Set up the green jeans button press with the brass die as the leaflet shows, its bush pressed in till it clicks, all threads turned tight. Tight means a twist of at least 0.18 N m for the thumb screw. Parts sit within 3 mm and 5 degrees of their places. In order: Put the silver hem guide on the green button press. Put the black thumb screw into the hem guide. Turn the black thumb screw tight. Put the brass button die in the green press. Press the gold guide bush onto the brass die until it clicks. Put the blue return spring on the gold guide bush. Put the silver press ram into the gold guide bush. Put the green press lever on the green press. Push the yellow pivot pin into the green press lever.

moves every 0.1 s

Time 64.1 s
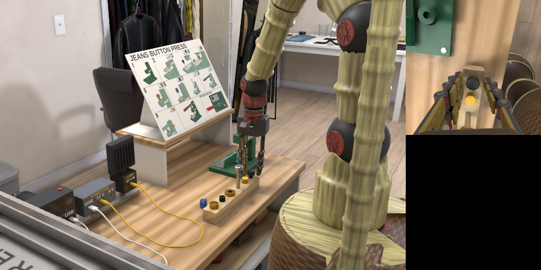C520 R541640561501600500592499461038e565486505

hold
hold
hold
hold
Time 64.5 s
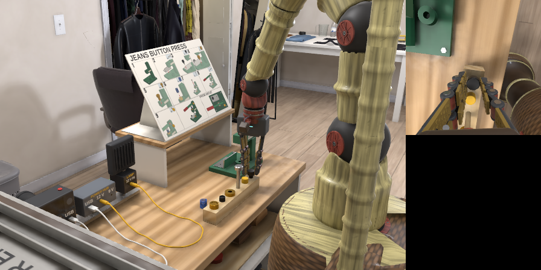C520 R541640561500600500592499461024e565486505

hold
hold
hold
hold
hold
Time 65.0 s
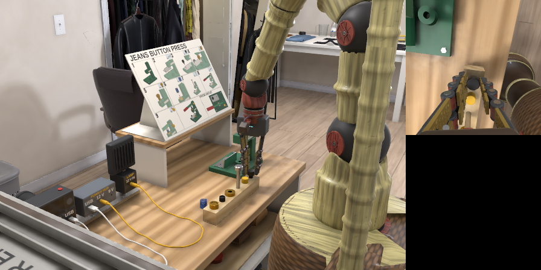C520 R541640561500600500592499461023e565486505

R500488499
R500477499500499501500
R496470501500494501500
R491470506500488500500
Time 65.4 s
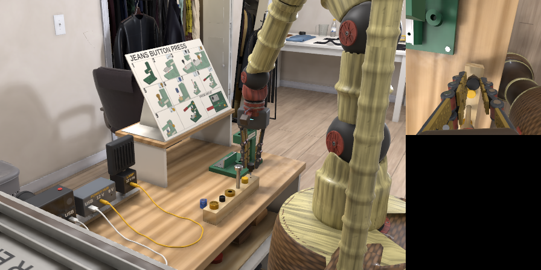C520 R540633562499600500593501464023e567483500

R479473518500477499500
R469479528500466499500
R463487536500460500500
R462492541500458501500
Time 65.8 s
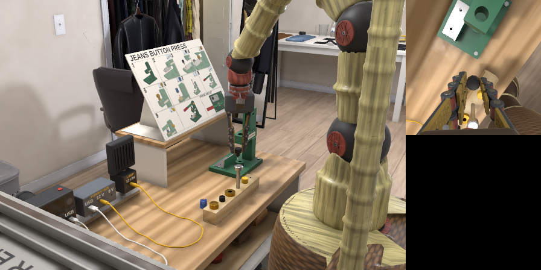C520 R528624573501600500600499508023e562484504

R465498543500458501500
R470504544501459501500
R482513539501462501500
R494519532501466501500
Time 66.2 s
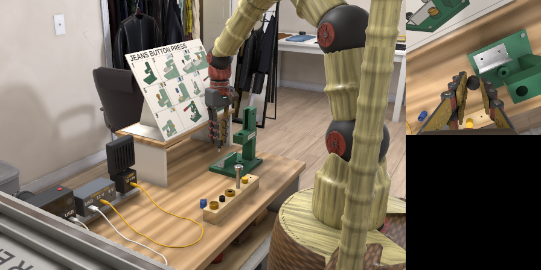C520 R515627591501600498578500563023e554493518

R504524522501473501500
R508526513502480500500
R507523505502489500500
R504517500501496500500
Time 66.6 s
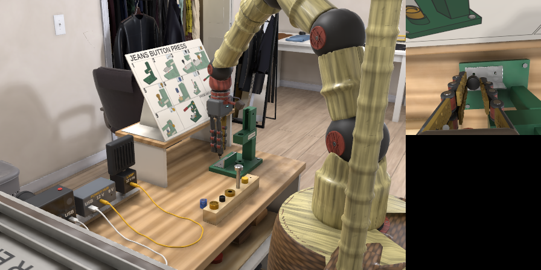C520 R517638598501600499555500584023e552500526

R501508498
hold
hold
R501498499
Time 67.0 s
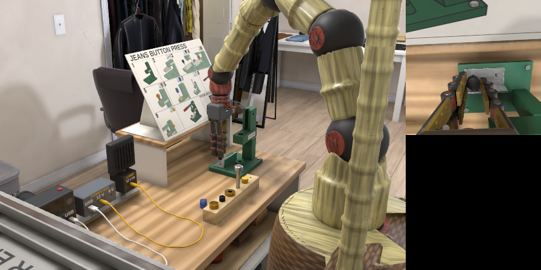C520 R517640598501600500554500584023e551502527

R501499499
R501501499
R501502499
R501503499
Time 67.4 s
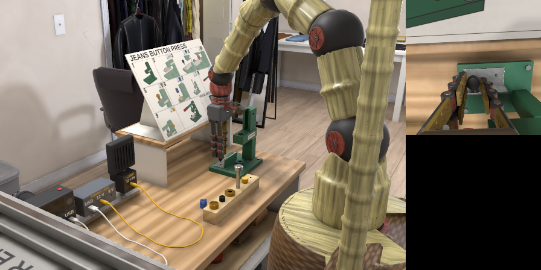C520 R517641598501600499555500584023e551502527

R500503499
R500503498
R500502498
R501503499
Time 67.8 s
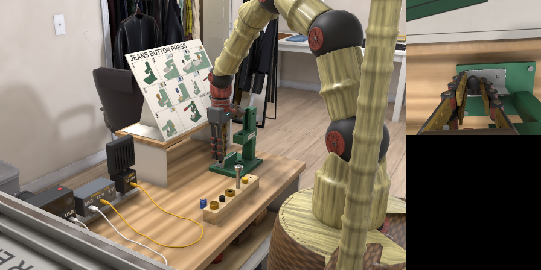C520 R517644598501600499555500584023e551503528

R501503499
R500503499
R500503499
R501498499
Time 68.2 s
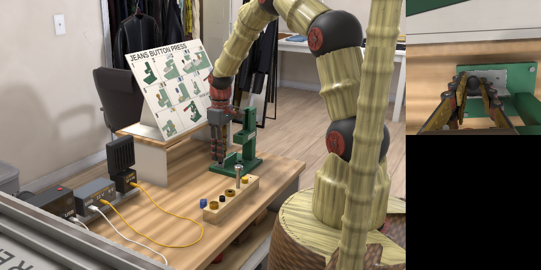C520 R517645598501600500555500584023e551504529

hold
hold
hold
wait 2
R501498499501518501500
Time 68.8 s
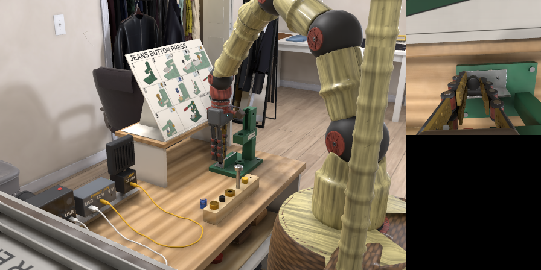C520 R517645598501600500555500584023e551504528

R501498499500536501500
R501498499500545500500
R501498499500543500510
R501498499500527500506
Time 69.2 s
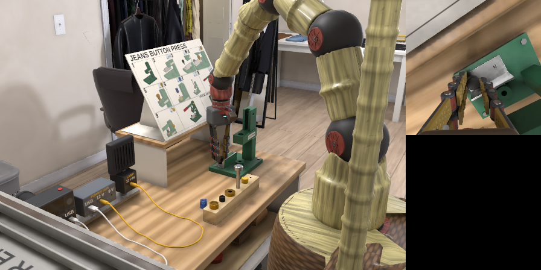C520 R517645598500600500591500541023e551504528

R501498499500510500500
hold
hold
hold
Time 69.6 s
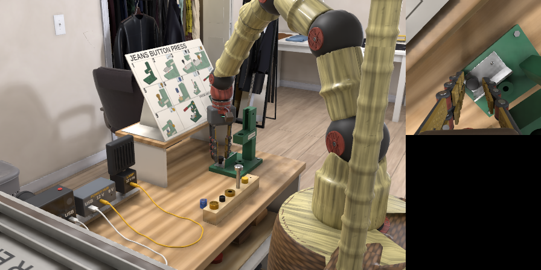C520 R518645598500600500595500533032e551504528

hold
hold
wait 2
R500497499
R500494498
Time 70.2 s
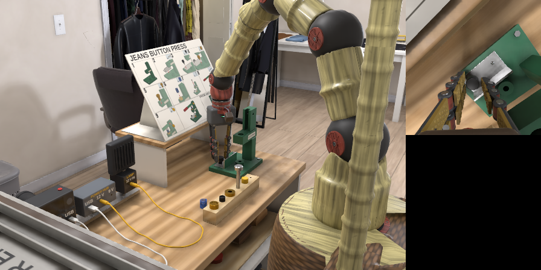C520 R517644598500600500594500533030e551504528

R500490498500500500470
R500490499
R500492499500498501500
R500496499500487500500
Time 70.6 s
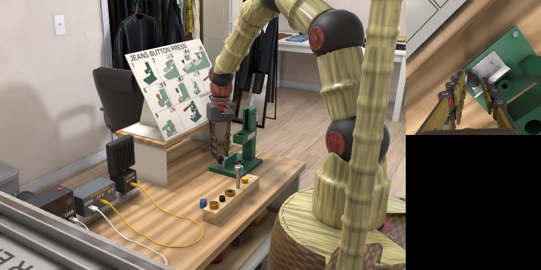C520 R517642598500600500594500534030e552502527

R501497499500476500500
R501498498500470500500
R500498498501469500500
R500498498501468500500
